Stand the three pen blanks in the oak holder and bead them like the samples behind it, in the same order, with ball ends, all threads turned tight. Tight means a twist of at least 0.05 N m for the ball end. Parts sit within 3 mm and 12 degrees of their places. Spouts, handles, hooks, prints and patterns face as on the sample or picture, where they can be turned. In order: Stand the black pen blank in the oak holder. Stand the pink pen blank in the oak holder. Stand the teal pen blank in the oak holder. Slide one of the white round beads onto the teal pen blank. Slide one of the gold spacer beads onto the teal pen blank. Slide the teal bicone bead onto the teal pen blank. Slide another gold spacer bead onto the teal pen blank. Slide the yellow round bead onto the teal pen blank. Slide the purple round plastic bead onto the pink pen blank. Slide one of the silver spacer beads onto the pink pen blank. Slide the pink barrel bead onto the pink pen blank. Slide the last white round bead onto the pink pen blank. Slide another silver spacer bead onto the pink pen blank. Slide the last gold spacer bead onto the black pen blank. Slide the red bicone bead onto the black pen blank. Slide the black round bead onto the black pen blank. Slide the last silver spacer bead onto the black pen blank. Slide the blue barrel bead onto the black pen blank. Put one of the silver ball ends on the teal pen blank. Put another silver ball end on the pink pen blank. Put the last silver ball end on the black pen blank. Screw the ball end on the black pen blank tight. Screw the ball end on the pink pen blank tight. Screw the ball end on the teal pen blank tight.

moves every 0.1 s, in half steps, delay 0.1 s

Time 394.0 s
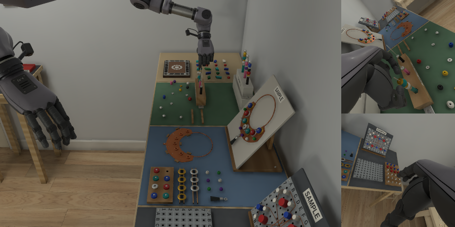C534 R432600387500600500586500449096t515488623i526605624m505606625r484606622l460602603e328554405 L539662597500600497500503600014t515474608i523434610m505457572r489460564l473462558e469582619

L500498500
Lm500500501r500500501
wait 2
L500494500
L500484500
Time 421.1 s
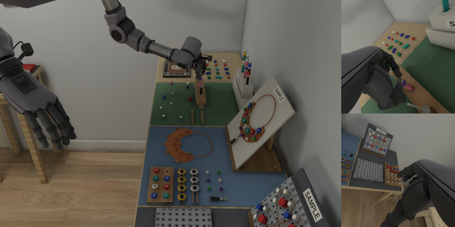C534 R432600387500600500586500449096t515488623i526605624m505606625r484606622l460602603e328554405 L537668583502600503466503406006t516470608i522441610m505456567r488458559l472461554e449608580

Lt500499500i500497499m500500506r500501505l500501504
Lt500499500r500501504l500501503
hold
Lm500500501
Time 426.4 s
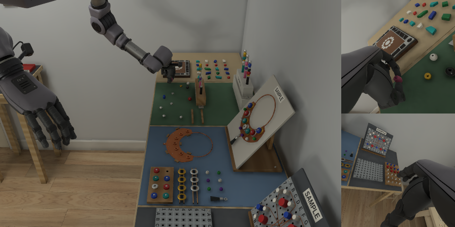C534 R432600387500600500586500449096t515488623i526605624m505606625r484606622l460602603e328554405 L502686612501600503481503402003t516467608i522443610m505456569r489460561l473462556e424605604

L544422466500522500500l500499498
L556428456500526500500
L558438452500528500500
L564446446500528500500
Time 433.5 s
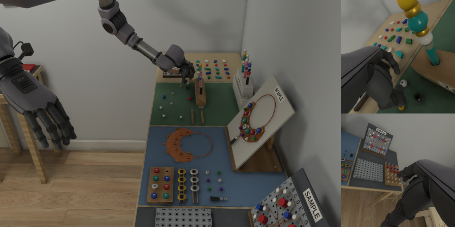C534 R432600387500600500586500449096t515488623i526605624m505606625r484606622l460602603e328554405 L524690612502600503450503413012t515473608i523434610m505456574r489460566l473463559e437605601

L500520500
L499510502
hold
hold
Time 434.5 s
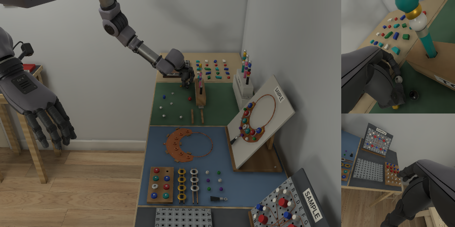C534 R432600387500600500586500449096t515488623i526605624m505606625r484606622l460602603e328554405 L524694612502600503450503413006t515469608i522439610m505456574r489460566l473463559e439606598

Lt500503499i500501499
Lt501499499i500502498m500500499r500500499l500500499
Lt501498498m500500497r500500497l500500497
L500492500t501496499i500503499
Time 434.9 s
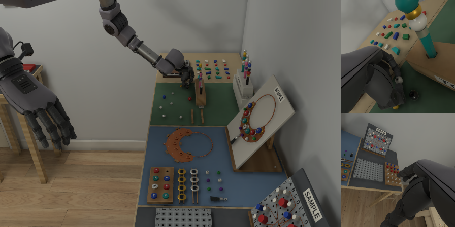C534 R432600387500600500586500449096t515488623i526605624m505606625r484606622l460602603e328554405 L524694612502600503450503413006t515470608i522442609m505456574r489460566l473463559e439606598

L500476500t500496499m500500497r500500497
L498454499i500503499m500500497r500500497l500500498
L492430494m500500497
L493416481m500500497r500499498l500499498
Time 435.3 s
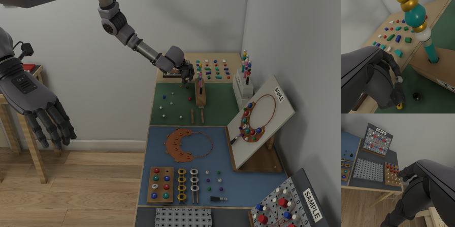C534 R432600387500600500586500449096t515488623i526605624m505606625r484606622l460602603e328554405 L523688612503600503450504413004t515468608i522442610m505456570r489460562l473463556e437605601

L497410466500498500500i500504498
L506412450500490500500r500499499
L513418435500482500500r500499499l500499499
L525428424499478502500i500503499
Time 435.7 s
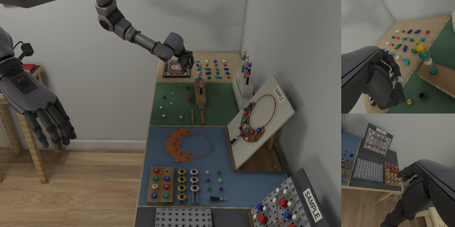C534 R432600387500600500586500449096t515488623i526605624m505606625r484606622l460602603e328554405 L523669605503600503453504412004t515468608i522443609m505456567r488459560l473462554e433603606

L533438421500480503500
L542450425502486501500
L547464438
L545476456
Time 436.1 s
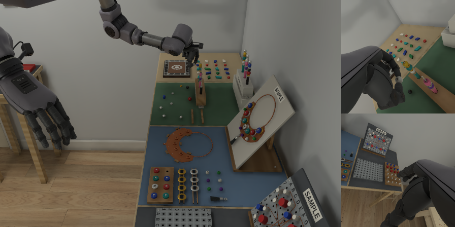C534 R432600387500600500586500449096t515488623i526605624m505606625r484606622l460602603e328554405 L528657591502600503465504407004t515468608i522443610m505456567r488458559l473461553e442607591

L534490479
L519498493r500500501l500500501
Lm500500501
L503500500
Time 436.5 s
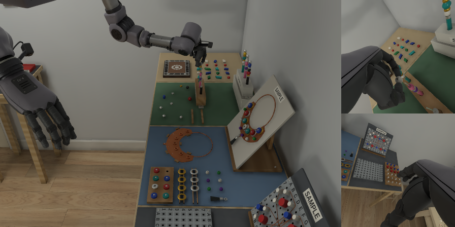C534 R432600387500600500586500449096t515488623i526605624m505606625r484606622l460602603e328554405 L536652583502600504466504406004t515468608i522443610m505456567r488458559l473461554e449607583

hold
hold
hold
L498506499
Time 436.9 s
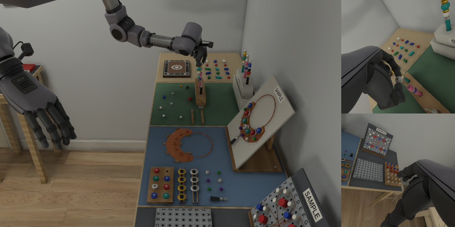C534 R432600387500600500586500449096t515488623i526605624m505606625r484606622l460602603e328554405 L537652583502600503466504406004t515468608i522443610m505456568r488458560l473461554e449607583

L498514499
L498516499
L500514500
L500514500
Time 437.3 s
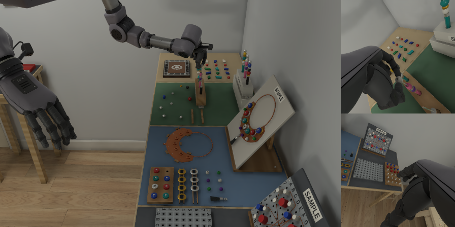C534 R432600387500600500586500449096t515488623i526605624m505606625r484606622l460602603e328554405 L537655583502600504466504406004t515468608i522443610m505456568r488458560l473461554e449607583

L500514500
L500520500
L500526500
L500524500
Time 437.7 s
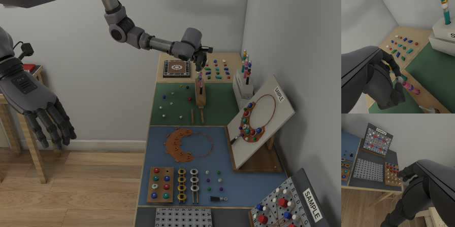C534 R432600387500600500586500449096t515488623i526605624m505606625r484606622l460602603e328554405 L537659583502600504466504406004t515468608i522443610m505456568r488458560l473461554e449608582

L499516502
L500508500
hold
hold
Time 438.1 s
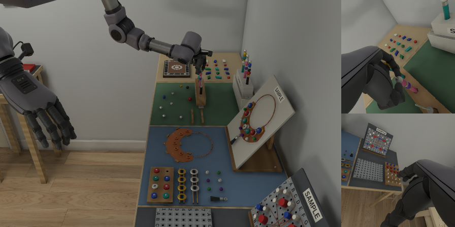C534 R432600387500600500586500449096t515488623i526605624m505606625r484606622l460602603e328554405 L537662583502600503466504406004t515468608i522443610m505456568r488458560l473461554e448608581

hold
Lt501498500i500502499
Lt500499500i500501500
Lt500501500i500499500
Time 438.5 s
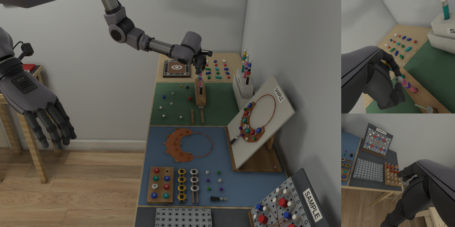C534 R432600387500600500586500449096t515488623i526605624m505606625r484606622l460602603e328554405 L537662583502600503466504406004t515468608i522442610m505456568r488458560l473461554e448608581

hold
Lt500501500i500499500
Lt500501500i500499500
Lt500503500i500497500
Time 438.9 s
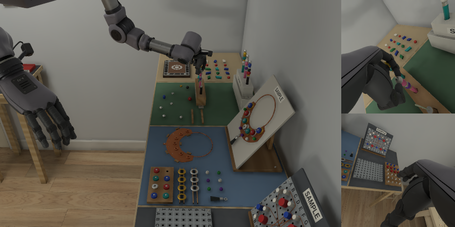C534 R432600387500600500586500449096t515488623i526605624m505606625r484606622l460602603e328554405 L537662583502600503466504406006t515470608i522441610m505456568r488458560l473461554e448608581

Lt500504500i500496500
Li500495500m500500502r500501502l500501502
Lt501500500m500500504r500501504l500501503
Lm500500505r500501504l500501504
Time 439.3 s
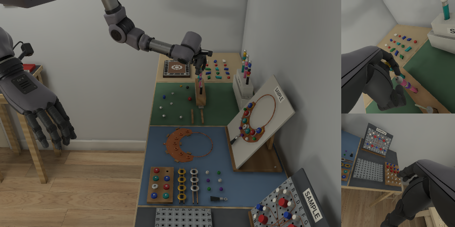C534 R432600387500600500586500449096t515488623i526605624m505606625r484606622l460602603e328554405 L537662583502600503466504406012t515473608i522436610m505456569r489459561l473461555e448608581

Lm500500504r500501503
L500498500r500501502
Ll500500501
L500498500m500500501r500500501
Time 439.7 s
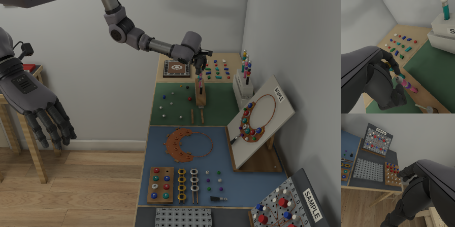C534 R432600387500600500586500449096t515488623i526605624m505606625r484606622l460602603e328554405 L537662583502600503466504406011t516472608i522435610m505456574r489460565l473462559e448608581

L499492502
L499484502
L493484502497498500500
L482494500499496502500
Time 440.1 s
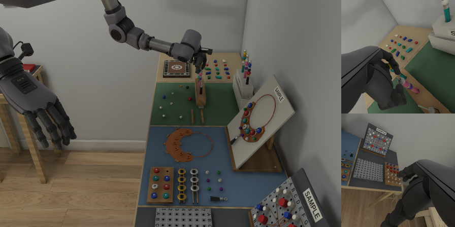C534 R432600387500600500586500449096t515488623i526605624m505606625r484606622l460602603e328554405 L536660583502600503466504406011t516472608i522435610m505457574r489460566l473462559e448608582

L461516503500490500500
L441538505500484500500
L427550509500480500500
L423558508500476500500
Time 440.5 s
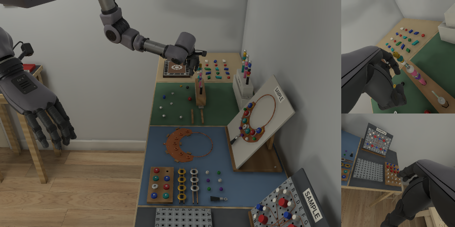C534 R432600387500600500586500449096t515488623i526605624m505606625r484606622l460602603e328554405 L526664584502600503475503403011t516472608i522435610m505457574r489460566l473462559e443609583

L423562508500474500500
L427560506500474500500
L434554507500478500500
L446544505500486500500
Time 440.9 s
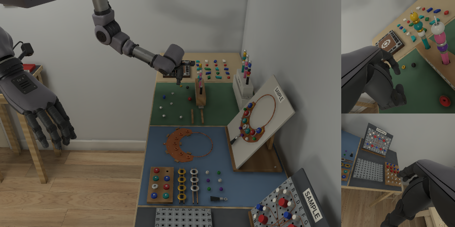C534 R432600387500600500586500449096t515488623i526605624m505606625r484606622l460602603e328554405 L510678586501600503494503400011t516472608i522435610m505457574r489460566l473462559e432610582

L462530505500490500500
L476520503
L490510499
hold
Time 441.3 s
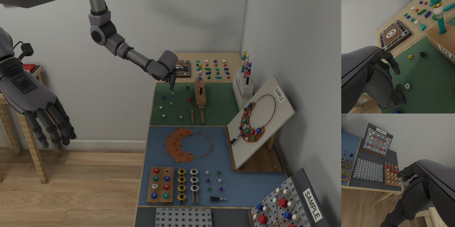C534 R432600387500600500586500449096t515488623i526605624m505606625r484606622l460602603e328554405 L502684587501600503500503400011t516472608i522435610m505457574r489460566l473462559e428611582

L500500500
hold
hold
hold
L500512500
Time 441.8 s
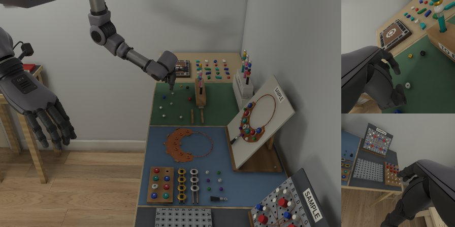C534 R432600387500600500586500449096t515488623i526605624m505606625r484606622l460602603e328554405 L502684587501600503500503400011t516472608i522435610m505457574r489460566l473462559e427611582

L502526501
L500536500
L500538500500498500500
L500532500
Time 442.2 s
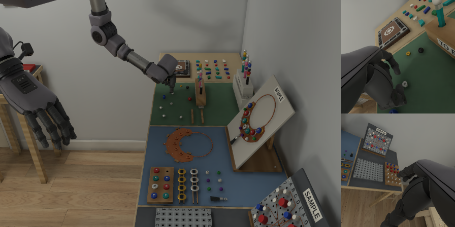C534 R432600387500600500586500449096t515488623i526605624m505606625r484606622l460602603e328554405 L502687587501600503500503400011t516472608i522435610m505457574r489460566l473462559e429611580

L500520500
L500510500
hold
hold
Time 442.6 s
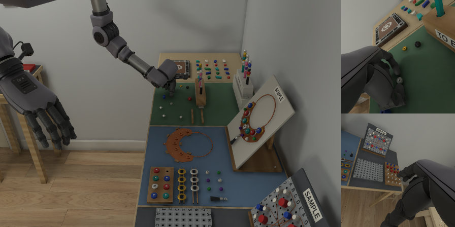C534 R432600387500600500586500449096t515488623i526605624m505606625r484606622l460602603e328554405 L502694587501600503501503400011t516472608i522435610m505457574r489460566l473462559e431611579

hold
L500500500t500497500i500504499
Lt500495500i500506499
hold
Li500505500
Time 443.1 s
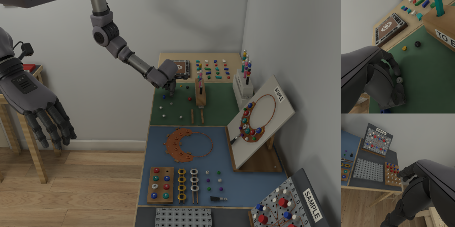C534 R432600387500600500586500449096t515488623i526605624m505606625r484606622l460602603e328554405 L502694587501600503501503400007t516470608i522439609m505457574r489460566l473462559e431611579

Lt500498500i500504500
Lt500498500i500505500
Lt500501500i500501500
Lt500499498i500502498m500500498r500500498l500500499
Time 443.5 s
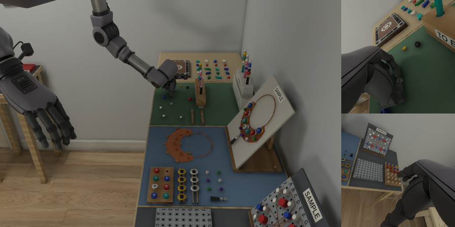C534 R432600387500600500586500449096t515488623i526605624m505606625r484606622l460602603e328554405 L502694587501600503501503400002t516467609i522443610m505457574r489460566l473462559e431611579

L500492500m500500497r500500497l500500497
L500478500t501496499i500503499m500500497
L504454501500504500500m500500497r500500497
L511430499500512500500m500500497r500500497l500500498
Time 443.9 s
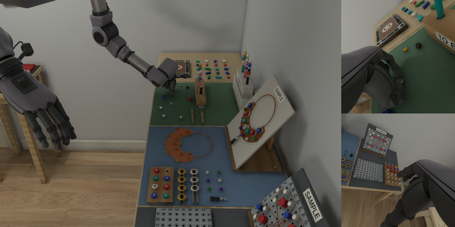C534 R432600387500600500586500449096t515488623i526605624m505606625r484606622l460602603e328554405 L502691587501600503501503400002t515467608i522444609m505456572r489460563l473462557e430611579

L523414498502522501500i500504498m500500497l500500498
L539410497502528501500m500500497r500499498
L555418494500530500500l500499498
L569424493500532500500
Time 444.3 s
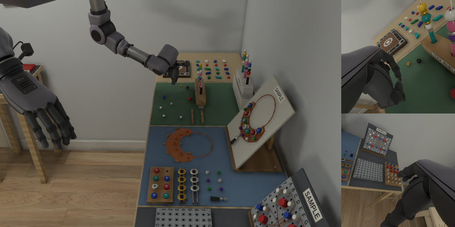C534 R432600387500600500586500449096t515488623i526605624m505606625r484606622l460602603e328554405 L507674586501600504486504401002t516467609i522444610m505456568r489460560l473462555e427610585

L575434492500526500500
L583440492500518500500
L581450490500510500500
L572462493
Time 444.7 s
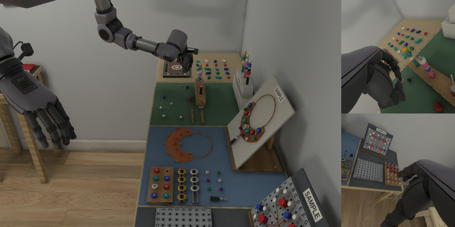C534 R432600387500600500586500449096t515488623i526605624m505606625r484606622l460602603e328554405 L521661585502600503469503405002t516467609i522444610m505456567r488459560l473461553e437609587

L555474494
L538484495
L518492497
L506498500
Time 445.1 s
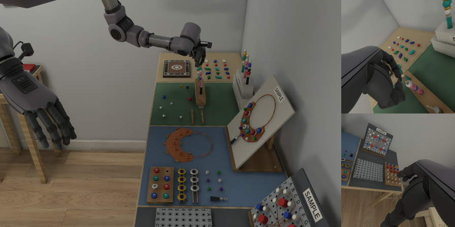C534 R432600387500600500586500449096t515488623i526605624m505606625r484606622l460602603e328554405 L536653583501600503466503406002t516467609i522444610m505456567r488459560l473461553e448607584

hold
L500500500
hold
hold
L500508500
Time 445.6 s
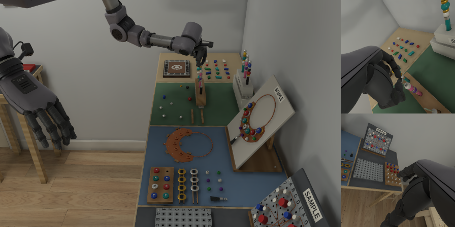C534 R432600387500600500586500449096t515488623i526605624m505606625r484606622l460602603e328554405 L537652583502600503466504406002t516467609i522444610m505456567r488459560l473461553e449607583

L499514502
L499516502
L499514502
L500512500
